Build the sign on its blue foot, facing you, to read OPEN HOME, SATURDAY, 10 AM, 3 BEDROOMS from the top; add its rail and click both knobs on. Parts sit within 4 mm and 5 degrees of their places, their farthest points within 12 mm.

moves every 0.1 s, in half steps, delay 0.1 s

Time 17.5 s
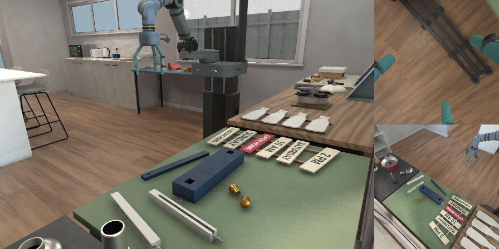C519 R458536573500600500578500437128e486445622

hold
B501500501
B503500503
B506500507
B510500511
B513500514
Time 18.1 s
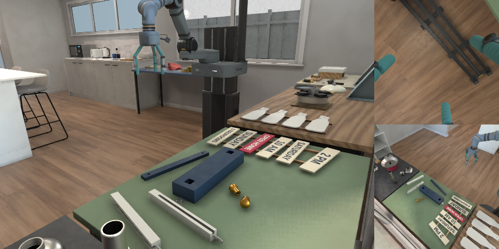C519 R458536572500600500578500438128e486445620

B516500517
B520499521
B523499524
B527499527
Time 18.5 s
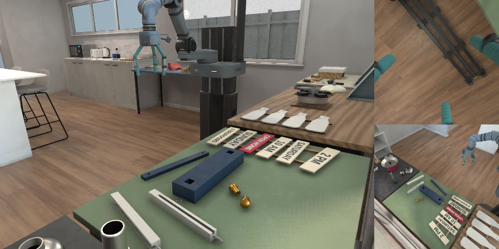C519 R460536562500600500581500442128e485445612

B530497530
B534496533
B537496536
B540494539
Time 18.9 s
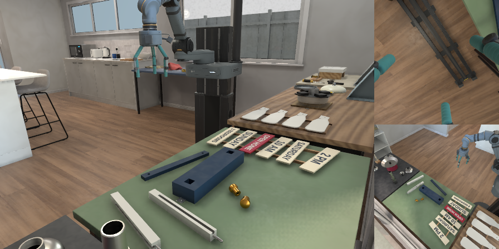C519 R462536545500600500586500449128e483445597

B544492542
B548490544
B550487546
B553485548
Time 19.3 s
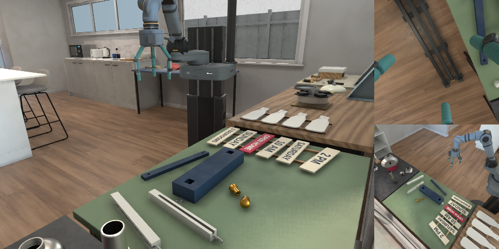C519 R466536522500600500592500460128e480445576

B556483550
B558479552
B560476554
B561472555
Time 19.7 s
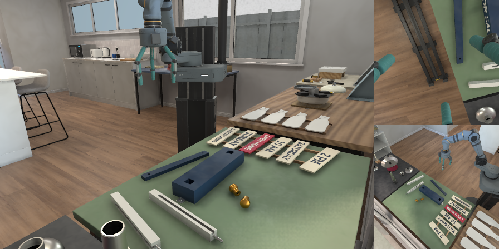C519 R471536495500600500597500475128e477445551

B562468556
B563466558
B563462559
B562458559
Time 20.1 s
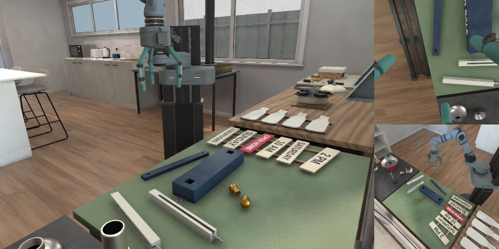C519 R476536467500600500600500491128e473445523

B561455559
B559452559
B557449560
B554447559
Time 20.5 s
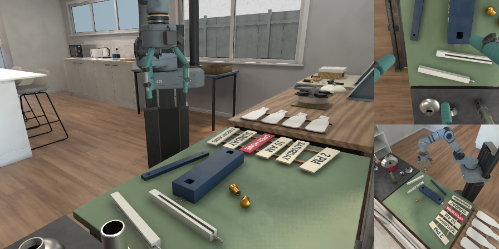C519 R482536442500600500600500509128e468445496

B551446559
B548444558
B545443558
B542442557
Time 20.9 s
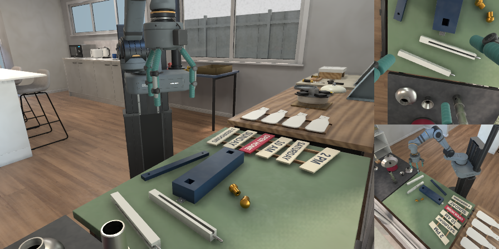C519 R487536421500600500596500527128e464445472

B537443555
B533443554
B530445552
B527446551
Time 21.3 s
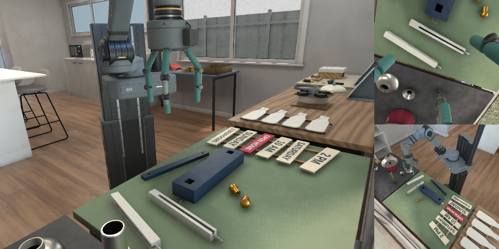C519 R491536406500600500591500542128e460445452

B523448549
B520450546
B516453544
B514456542
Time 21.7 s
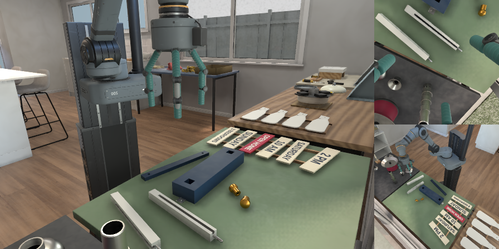C519 R494536396500600500583500555128e456445438

B512459539
B509462536
B507465533
B506469531
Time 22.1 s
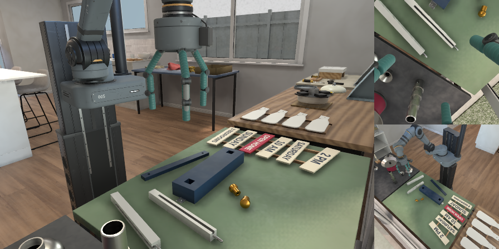C519 R496536392500600500576500565128e454445429

B505472528
B503476524
B502479521
B502483518
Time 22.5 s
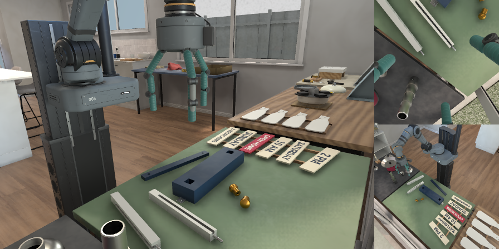C519 R498536390500600500570500571128e452445423

B502486514
B501490511
B500493507
B500496504
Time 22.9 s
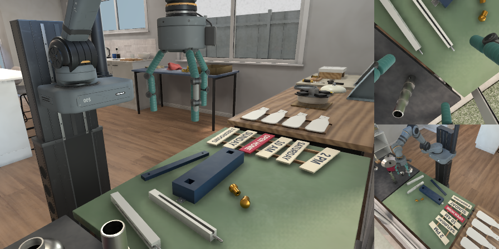C519 R498536390500600500567500574128e451445421

hold
hold
hold
hold
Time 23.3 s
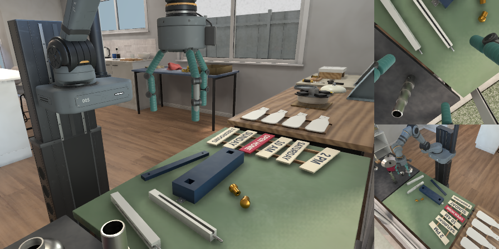C519 R498536390500600500567500575128e451445421

hold
hold
hold
R500506500e500508500
R500518500e500520500
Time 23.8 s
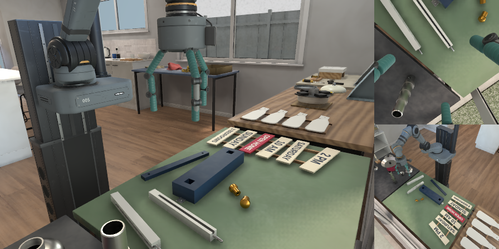C519 R498536390500600500567500575128e451445421

R500532500e500532500
R500544500e500540500
R500554500e501546498
R500552500e501546498
